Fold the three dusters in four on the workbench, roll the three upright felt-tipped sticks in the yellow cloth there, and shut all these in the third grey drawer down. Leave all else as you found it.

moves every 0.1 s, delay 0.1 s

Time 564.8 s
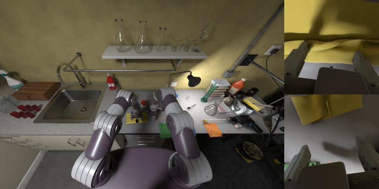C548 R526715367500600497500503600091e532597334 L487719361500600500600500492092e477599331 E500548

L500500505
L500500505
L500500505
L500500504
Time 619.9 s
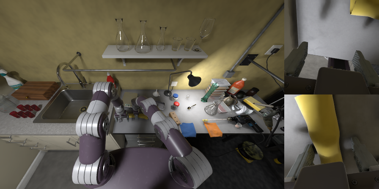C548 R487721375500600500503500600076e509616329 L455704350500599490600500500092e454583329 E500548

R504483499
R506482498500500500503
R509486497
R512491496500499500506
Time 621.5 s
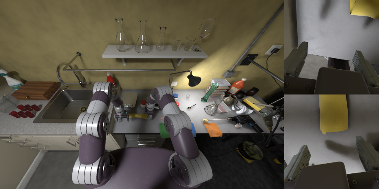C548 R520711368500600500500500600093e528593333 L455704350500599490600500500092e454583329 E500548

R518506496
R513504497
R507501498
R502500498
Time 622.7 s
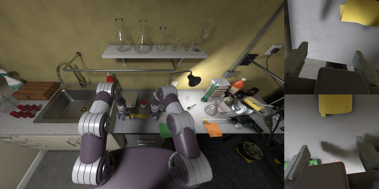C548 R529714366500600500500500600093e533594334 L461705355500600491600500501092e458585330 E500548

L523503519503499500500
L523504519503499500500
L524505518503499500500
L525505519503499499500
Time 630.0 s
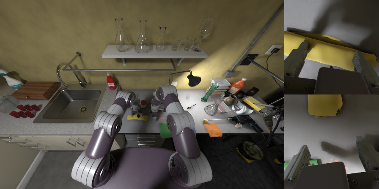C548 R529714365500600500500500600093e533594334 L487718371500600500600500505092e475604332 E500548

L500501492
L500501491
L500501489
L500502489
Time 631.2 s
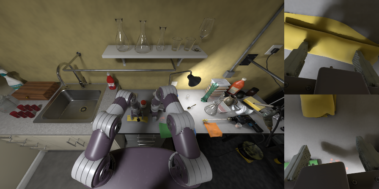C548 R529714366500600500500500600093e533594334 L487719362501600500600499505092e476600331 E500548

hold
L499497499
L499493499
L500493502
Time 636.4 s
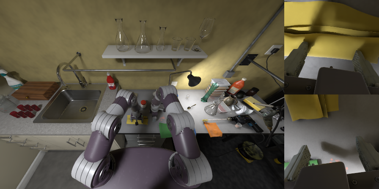C548 R529714366500600500500500600093e533594334 L487718355500600500599500488092e477597329 E500548

hold
hold
L500497499
L500493499
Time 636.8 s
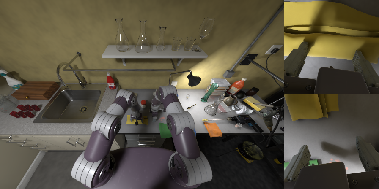C548 R529714366500600500500500600093e533594334 L487718355500600500599500488092e477597329 E500548

L499493502500503500500
L499496505500506500500
L500498507500507500500
L500500506500506500500
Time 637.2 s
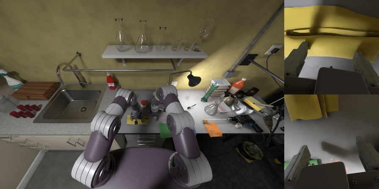C548 R529714366500600500500500600093e533594334 L487716357500600500598500482092e477595328 E500548

L500504504
L500506502500501500500
L500505500
L500502498
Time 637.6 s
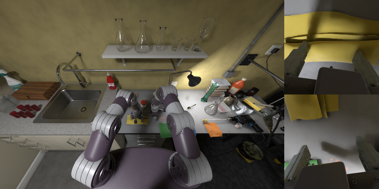C548 R529714366500600500500500600093e533594334 L487719358500600500598500478092e477598329 E500548

L500501494
L500501492
L500501491500499500500
L500501490
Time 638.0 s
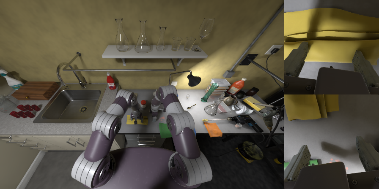C548 R529714366500600500500500600093e533594334 L487719357500600500598500478092e477598329 E500548

L499501490500499500500
L499501490
L500501490500499500500
L500501490
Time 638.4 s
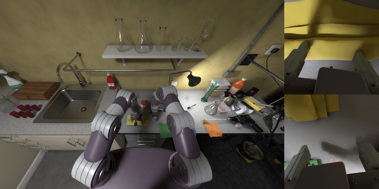C548 R529714366500600500500500600093e533594334 L487719353500600500598500479092e478597328 E500548

L499501490500499500500
L499501490500499500500
L500501493
hold
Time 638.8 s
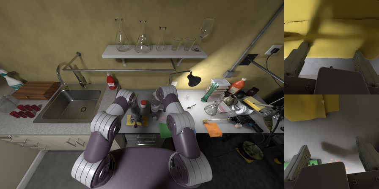C548 R529714366500600500500500600093e533594334 L487719350500600501598500481092e478596327 E500548

hold
L499501498
hold
hold
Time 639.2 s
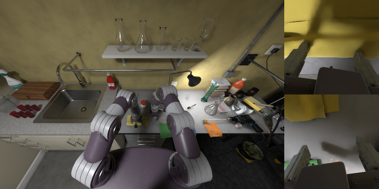C548 R529714366500600500500500600093e533594334 L487719350500600501598500481092e478595327 E500548

hold
hold
hold
hold
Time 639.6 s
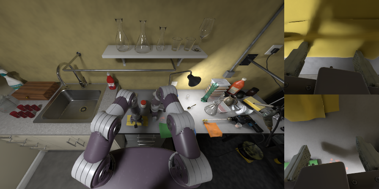C548 R529714366500600500500500600093e533594334 L487719350500600500598500481092e478595327 E500548

hold
hold
hold
L499500498
L499497498
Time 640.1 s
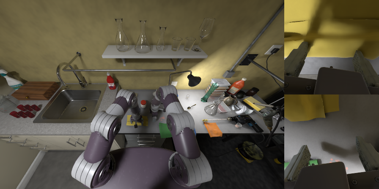C548 R529714366500600500500500600093e533594334 L487719350500600500598500481092e478595327 E500548

L499493499
L500493502
L500496505500501500500
L500498507500502500500
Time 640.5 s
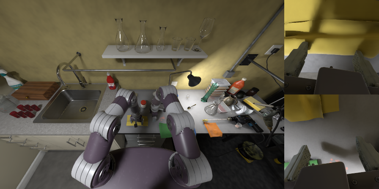C548 R529714366500600500500500600093e533594334 L487717350500600500598500481092e478594327 E500548

L500500508
L499504505
L499507501
L500505499
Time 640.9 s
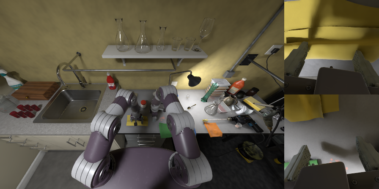C548 R529714366500600500500500600093e533594334 L487718353500600500598500479092e477595328 E500548

hold
L500501495
L500501491
L500501490
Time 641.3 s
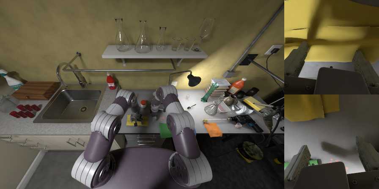C548 R529714366500600500500500600093e533594334 L487719352500600500598500479092e478596328 E500548

L500501490500499500500
L500501490
L500501490
L499501489
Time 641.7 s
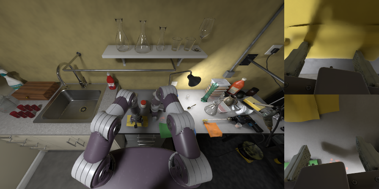C548 R529714366500600500500500600093e533594334 L487719349500600500598500480092e478595327 E500548

L499501489500499500500
L500501490
L500501491
L499501493
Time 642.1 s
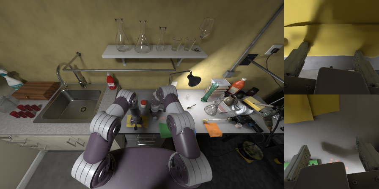C548 R529714366500600500500500600093e533594334 L487719345500600501598500481092e479594326 E500548

hold
hold
hold
hold
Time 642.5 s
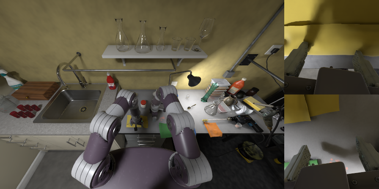C548 R529714366500600500500500600093e533594334 L487719344500600501598500481092e479594326 E500548

hold
hold
hold
hold
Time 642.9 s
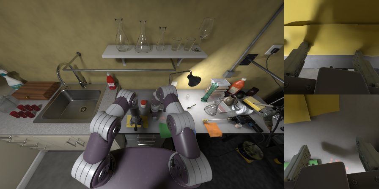C548 R529714366500600500500500600093e533594334 L487719344500600501598500481092e479594326 E500548

hold
hold
hold
hold
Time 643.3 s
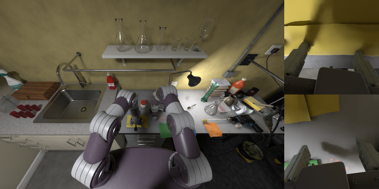C548 R529714366500600500500500600093e533594334 L487719344500600501598500481092e479594326 E500548

hold
hold
hold
hold
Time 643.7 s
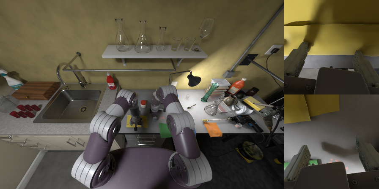C548 R529714366500600500500500600093e533594334 L487719344500600501598500481092e479594326 E500548

hold
hold
hold
hold
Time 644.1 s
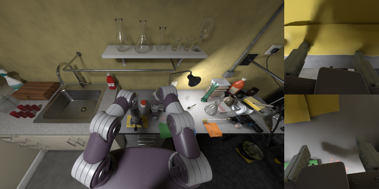C548 R529714366500600500500500600093e533594334 L487719344500600501598500481092e479594326 E500548

hold
hold
hold
hold
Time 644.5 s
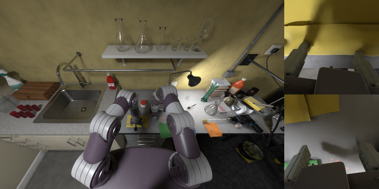C548 R529714366500600500500500600093e533594334 L487719344500600501598500481092e479594326 E500548

hold
hold
hold
hold
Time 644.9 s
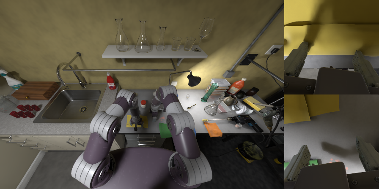C548 R529714366500600500500500600093e533594334 L487719344500600501598500481092e479594326 E500548

hold
hold
hold
hold
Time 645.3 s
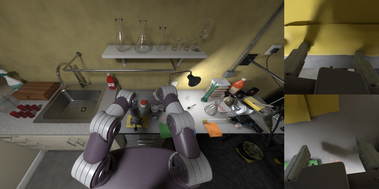C548 R529714366500600500500500600093e533594334 L487719344500600501598500481092e479594326 E500548

hold
hold
hold
hold
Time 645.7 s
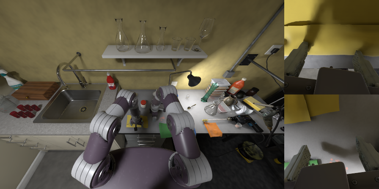C548 R529714366500600500500500600093e533594334 L487719344500600501598500481092e479594326 E500548

hold
hold
hold
hold
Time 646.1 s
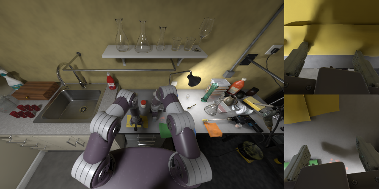C548 R529714366500600500500500600093e533594334 L487719344500600501598500481092e479594326 E500548

hold
hold
hold
hold
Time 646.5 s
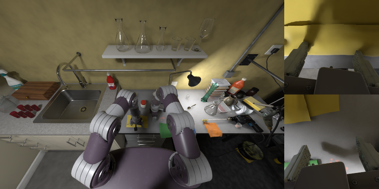C548 R529714366500600500500500600093e533594334 L487719344500600501598500481092e479594326 E500548

hold
hold
hold
hold
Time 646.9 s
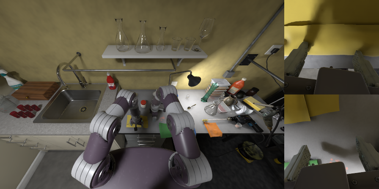C548 R529714366500600500500500600093e533594334 L487719344500600501598500481092e479594326 E500548

hold
hold
hold
hold
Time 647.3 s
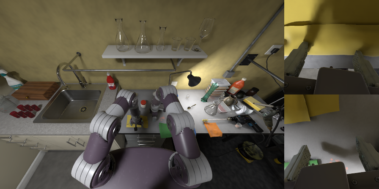C548 R529714366500600500500500600093e533594334 L487719344500600501598500481092e479594326 E500548

hold
hold
hold
hold
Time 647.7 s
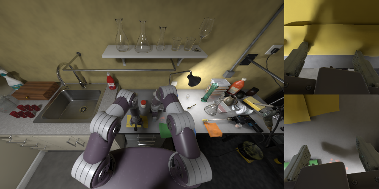C548 R529714366500600500500500600093e533594334 L487719344500600501598500481092e479594326 E500548

hold
hold
hold
hold
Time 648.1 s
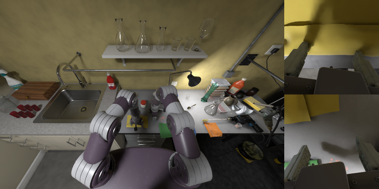C548 R529714366500600500500500600093e533594334 L487719344500600501598500481092e479594326 E500548

hold
hold
hold
hold
hold
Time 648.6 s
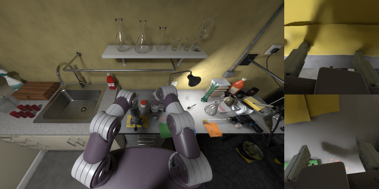C548 R529714366500600500500500600093e533594334 L487719344500600501598500481092e479594326 E500548

hold
L499497498
L499493499
L500493503
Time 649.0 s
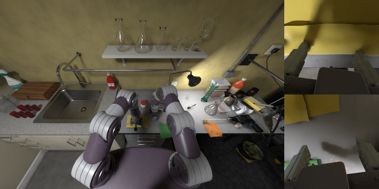C548 R529714366500600500500500600093e533594334 L487718344500600500598500481092e479594325 E500548

L500495506
L500498508
L500500509
L500504506
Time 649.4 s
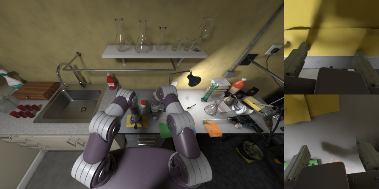C548 R529714366500600500500500600093e533594334 L487716347500600500598500481092e479593326 E500548

L500506502500501500500
L499505499
L500502498
L500501495
